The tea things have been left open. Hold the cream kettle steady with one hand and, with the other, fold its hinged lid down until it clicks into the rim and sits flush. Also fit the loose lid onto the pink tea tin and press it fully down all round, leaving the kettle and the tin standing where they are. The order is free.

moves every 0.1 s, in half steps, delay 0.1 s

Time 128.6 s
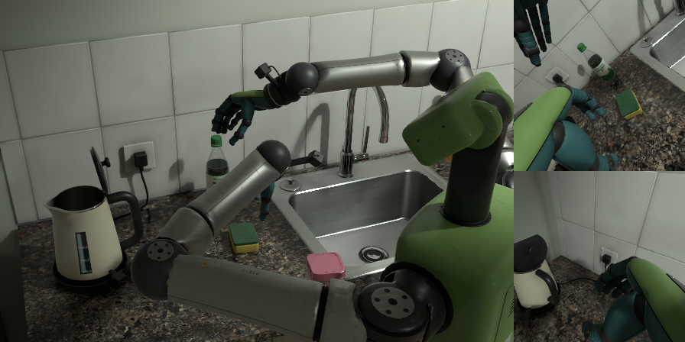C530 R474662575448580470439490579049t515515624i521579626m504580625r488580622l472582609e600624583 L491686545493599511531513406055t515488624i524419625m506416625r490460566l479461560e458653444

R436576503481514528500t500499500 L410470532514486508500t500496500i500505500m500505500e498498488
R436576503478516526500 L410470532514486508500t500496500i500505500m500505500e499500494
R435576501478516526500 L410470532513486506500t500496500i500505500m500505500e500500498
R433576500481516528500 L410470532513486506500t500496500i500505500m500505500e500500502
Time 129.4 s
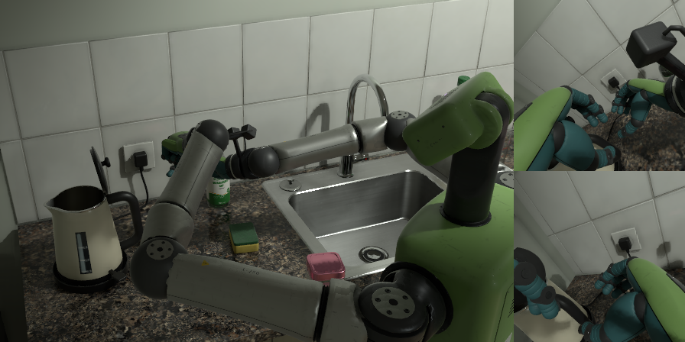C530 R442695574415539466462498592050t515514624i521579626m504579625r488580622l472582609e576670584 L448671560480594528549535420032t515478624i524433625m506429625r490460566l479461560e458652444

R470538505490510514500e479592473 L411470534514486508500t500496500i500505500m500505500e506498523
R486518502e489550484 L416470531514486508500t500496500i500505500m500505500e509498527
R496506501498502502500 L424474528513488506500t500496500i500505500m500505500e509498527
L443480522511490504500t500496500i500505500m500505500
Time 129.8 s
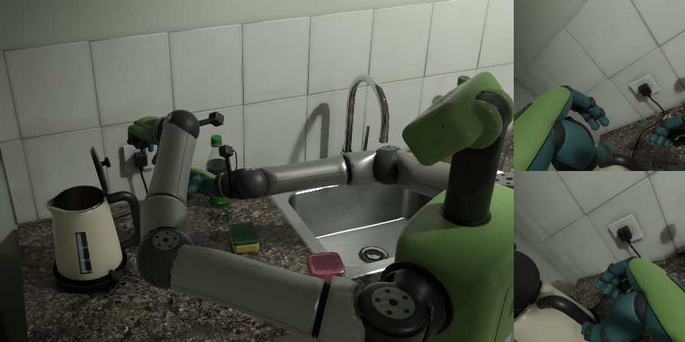C530 R438700575411532468466500594050t515514624i521579626m504579625r488580622l472582609e573682580 L430665567473590534554543428022t515474624i524438625m506435625r490460566l479461560e459652449

L462486515507492505500t500496500i500505500m501505500
L481494509t500496500i500505500m501505500
L494498503t500495500i500505500m500505500
Lt499495500i500506500m500505500
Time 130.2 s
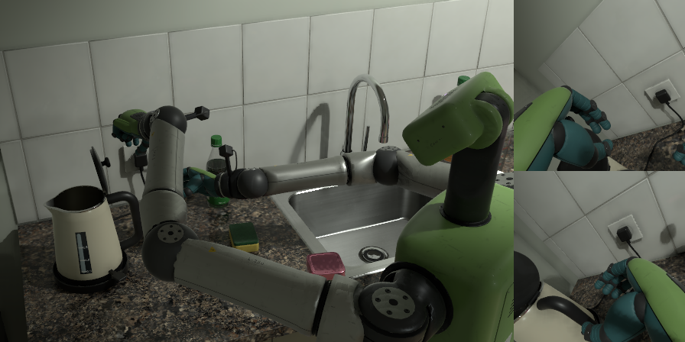C530 R438700575411532468466500594050t515514624i521579626m504579625r488580622l472582609e573683580 L423663570470588536556547432012t516469624i524444626m507441625r490460566l479461560e461651453

Lt499495500m500505500
Lt500495500m500505500
R498500498t500502500i500497500m500498500r500498500l500498500 Lt500495500m500505500
R481504493t500505500 Lt500495500
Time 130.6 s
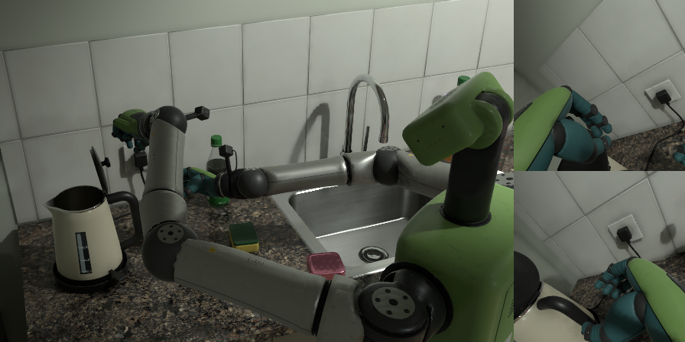C530 R438700575411532468466500594050t515514624i521579626m504579625r488580622l472582609e573683580 L423663569469588536556547432000t515463624i524449626m506447626r490460566l479461560e461651453

R463512484t500502500i500498500r500498500l500499500e465518474 Lt500495500
R449520477500498500500t500506499i500497499m500498499l500499500e452528460 Lt500498499i499502499m500502499
R443522476t500499500i500500499m500499500 Lt501491496i498505498m499505497r500500499l500500499
R450518481i500501500 Lt502485494i498508497m499508496r500500497l500500497
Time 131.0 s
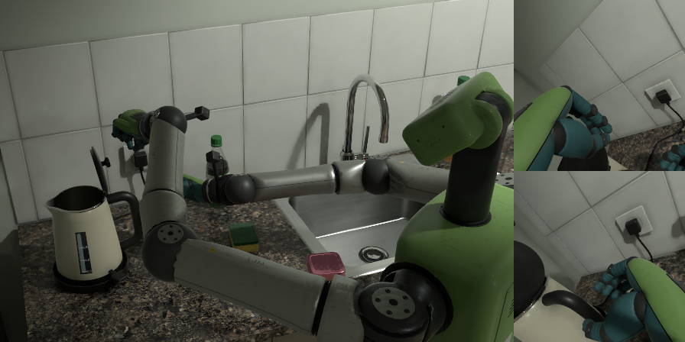C530 R429703571411532467465500594042t515519624i521575625m504577625r488578622l472580609e566686575 L423663569469588536556547432000t515460624i524450625m507450625r490460566l479461560e461651453

R463512484 Lt501491497i499504499m499504498l501500497
R481506493 Lt500497500i500501500m500501500r500500497
Lr500500497l501499498
Ll500500498
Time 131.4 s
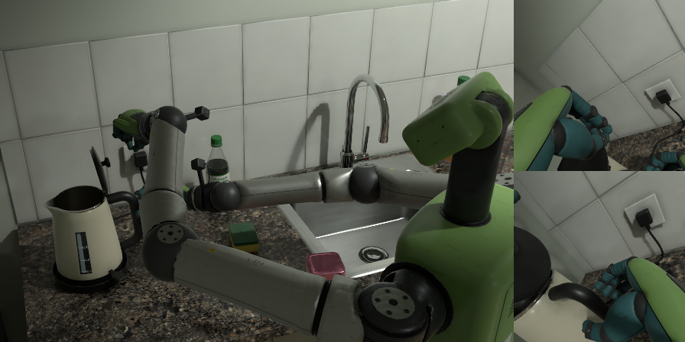C530 R423705569411532467465500594045t515517624i521577625m504576625r488578622l472580609e558687567 L423663569469588536556547432000t515459624i524450626m506450625r490460561l479460556e461651453

Rt500503500i500497500m500497500r500497500l500498500 Lt500497499m500501499r500499498l500499498
Rt500505500i500495500m500495500r500495500l500496500 Lr500499500l499500500
Ri500495500m500495500r500495500l500496500 Lr500499501l500500501
Rt500504500i500495500m500495500r500495500l500496500
Rt500504500i500495500m500495500r500495500l500496500 Lt500496499
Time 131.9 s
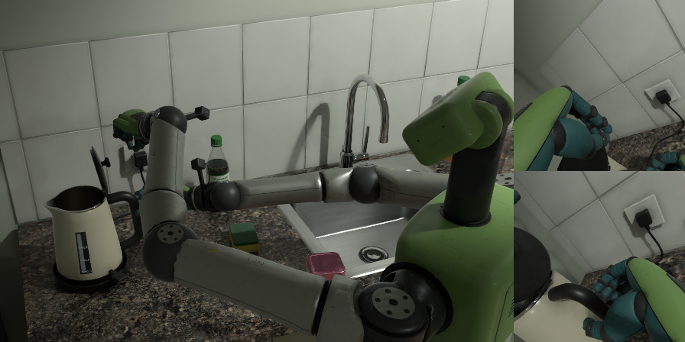C530 R423705569411532467465500594037t515521624i521573625m504572625r488573622l472576609e558687567 L423663569469588536556547432000t515459624i524450626m506450625r490459561l478460555e461651453

Rt500504500i500495500m500495500r500495500l500496500
Rt500504500i500495500m500495500r500495500l500495500
Rt500504500i500495500m500495500r500495500l500495500 Lt500497499
R500500498t500504500i500501500m500495500r500495500l500495500
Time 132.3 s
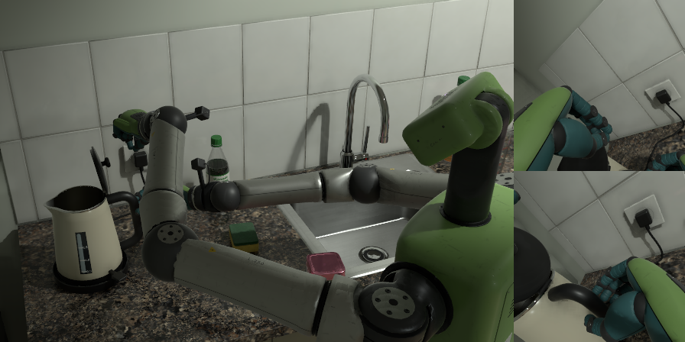C530 R423705569411532467465500594026t515526624i521567626m504566626r488567622l472570609e558687567 L423663569469588536556547432000t515459624i524450626m506450625r490459561l479460556e461651453

Rt500504500i500501500m500500499r500495500l500494500
Rt500505500m500501500r500495500l501494500
Rt500505500r500495500l501494500
Rt500505500r500494500l500494500
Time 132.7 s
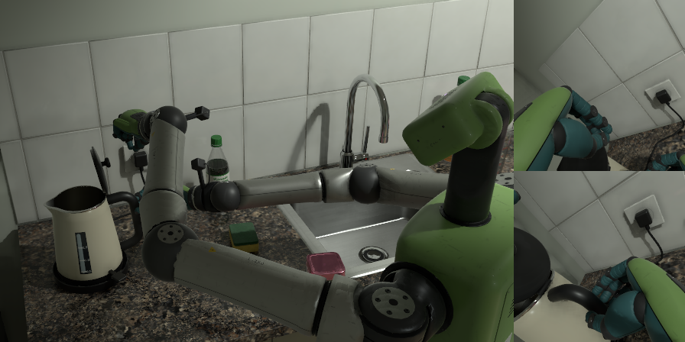C530 R423705569411532467465500594021t515530624i521568626m504565625r488561622l472564609e558688567 L423663569469588536556547432000t515459624i524450626m506450625r490459561l479460556e461651453

Rt500505500r500494500l500494500
Rt500504498i500497499m500498499r500501499l500502500
Rt500507498i500495499m500497499r500502499
Rt500508497i500494499m500496499r500500499l500503500
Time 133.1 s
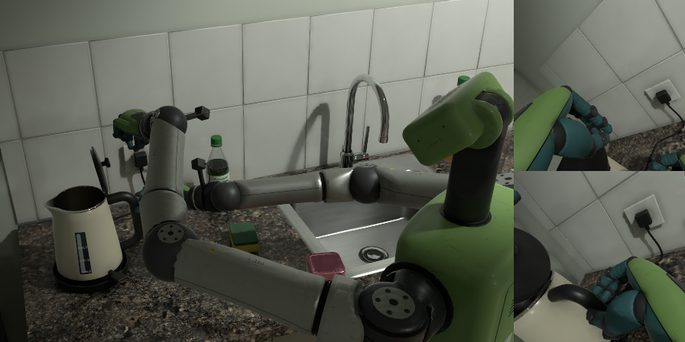C530 R423705569411532467465500594018t515533625i521567625m504565626r487558623l472558610e558688567 L423663569469588536556547432000t515459624i524450626m506450625r490459561l479460556e461651453

hold
Rt501509498m500496499
Rt501510498i500494499
Rt501511497m500496499
Rt501512496i499492498m500495498r500499499
Rt501513496i499491498m500494498r500498499l500499500
Rt501514495i499491497
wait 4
